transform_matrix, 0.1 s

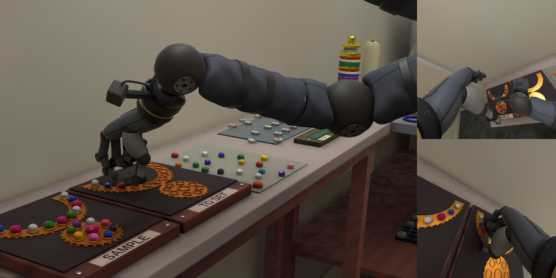R 685 -58 29, 0 0 -100, 92 -40 0, 9, tips 18 30 106, 18 63 107, 7 44 70, -10 42 62, -22 40 56. L 611 11 366, 0 0 -100, -100 0 0, 96, tips 15 12 123, 21 -106 124, 4 -106 125, -13 -107 122, -28 -104 102. Camera 264 829 360, 29 -92 -25, -95 -31 4
right matrix: 0.399 0.917 0.000 0.685 0.917 -0.399 0.000 -0.058 0.000 0.000 -1.000 0.029; gripper: 0.009; thumb: 0.018 0.030 0.106; index: 0.018 0.063 0.107; middle: 0.007 0.044 0.070; ring: -0.010 0.042 0.062; little: -0.022 0.040 0.056
left matrix: 0.001 -1.000 -0.001 0.611 -1.000 -0.001 0.000 0.011 0.000 0.001 -1.000 0.366; gripper: 0.096; thumb: 0.015 0.012 0.123; index: 0.021 -0.106 0.124; middle: 0.004 -0.106 0.125; ring: -0.013 -0.107 0.122; little: -0.028 -0.104 0.102

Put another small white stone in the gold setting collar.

right matrix: 0.388 0.922 0.000 0.682 0.922 -0.388 0.000 -0.079 -0.001 0.000 -1.000 0.042; index: 0.017 0.064 0.107; middle: 0.006 0.043 0.073; ring: -0.010 0.042 0.064; little: -0.021 0.039 0.058
left matrix: 0.001 -1.000 0.000 0.611 -1.000 -0.001 0.001 0.011 -0.001 0.000 -1.000 0.365
